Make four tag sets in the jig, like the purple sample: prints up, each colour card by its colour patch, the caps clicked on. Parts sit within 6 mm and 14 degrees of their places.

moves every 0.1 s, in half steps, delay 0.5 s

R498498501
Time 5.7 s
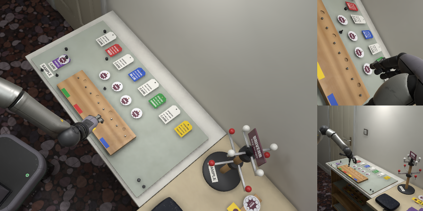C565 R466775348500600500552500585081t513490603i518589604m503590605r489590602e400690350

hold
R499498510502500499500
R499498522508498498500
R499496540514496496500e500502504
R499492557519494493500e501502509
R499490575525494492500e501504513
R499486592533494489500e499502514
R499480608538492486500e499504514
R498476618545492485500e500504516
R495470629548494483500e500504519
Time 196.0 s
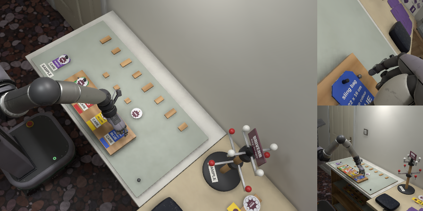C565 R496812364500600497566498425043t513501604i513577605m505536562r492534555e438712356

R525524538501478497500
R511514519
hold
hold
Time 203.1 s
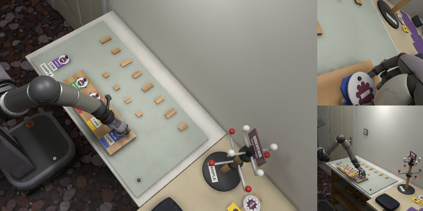C565 R496818363503600499590497457034t512507604i513571605m505536560r492534554e437711357

R498490501t500496500i500504500
R498482501t500496500i500504500e487486524
R498474501i500504500m500500501r500500501e480480537
R499468498m500500502e476478545
R507466480498506501500e477480547
R517464455500512500500r500500501e482486560
R531470423501518502500m500500501
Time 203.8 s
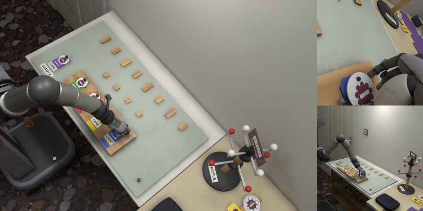C565 R496818363503600499590497457037t512505604i513573605m505536560r492534554e437711357

R539478402501522502500
R544488387501526502500e532526530
R547492381500526500500e534526468
R548494378502528499500e531524407
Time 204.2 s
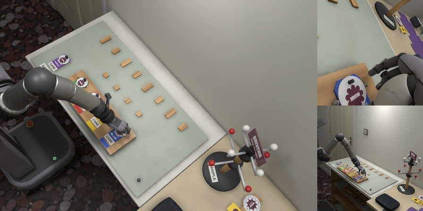C565 R496813362503600499590497456042t512502604i513576605m505536561r492534554e433708363

R547496376502528499500
R545498377501528502500
R544502378501526502500
R542508386501526502500e522552412
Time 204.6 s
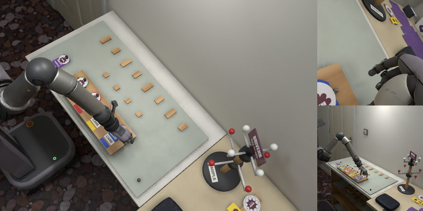C565 R501810349501600499584498447042t512502604i513576605m505536562r492534555e435709372

R537514394501524502500e526554435
R530520417500520500500
R522526443500516500500
R513520467
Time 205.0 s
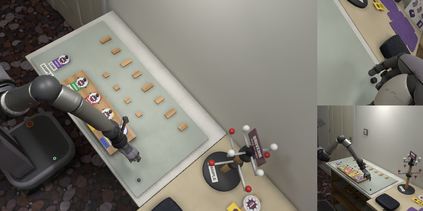C565 R510810329502600500576499434042t512502604i513576605m505536562r492534555e439713356

R505512485
hold
hold
hold
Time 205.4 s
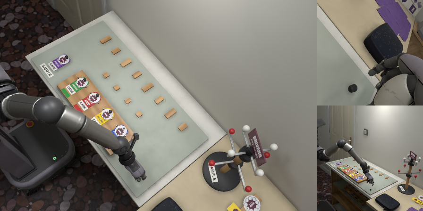C565 R516811312500600501566500425042t512502604i513576605m505536562r492534555e442721343

R499514503t500504500i500496500
R499530503t500512500i500488500
R500542504
R499546503t500510500i500489500
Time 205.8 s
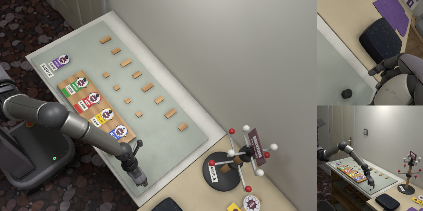C565 R517814308500600501563500422042t512502604i513576605m505536562r492534555e444724341

R499540503t500509500i500495500
R498530501t500507500i500495500
R498518501t500499500m500500499
Rt500499500i500495500r500500499
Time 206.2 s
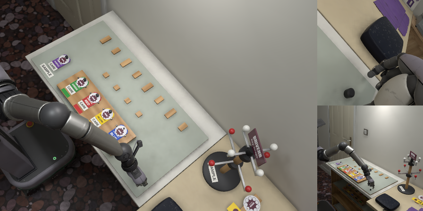C565 R517817308500600500563500422032t512508605i513569606m505536562r492534555e445725341

Rt500501500i500498500m499500500r500500501
Ri500498500m500500499r500500499
Rm500500501r500500501
Rt500502500i500501500
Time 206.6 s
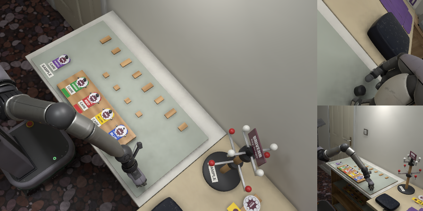C565 R518823308500600500563500422018t512518605i513561605m505536562r492534555e448729343

Rt500504500i500495500
Rt500505500i500494500
Rt500505500
Rt500505500i500495500
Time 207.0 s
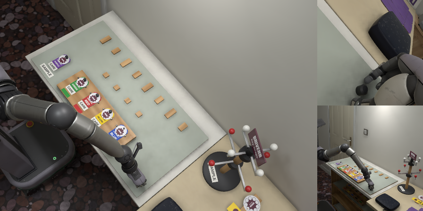C565 R518824308500600500563500422016t512518605i513558606m505536561r492534555e449729343

Rt500505500
Rt500501500
Rt500503499i500496499m500500499r500500499
Ri501495499m500500498r500500498
Rt500504499
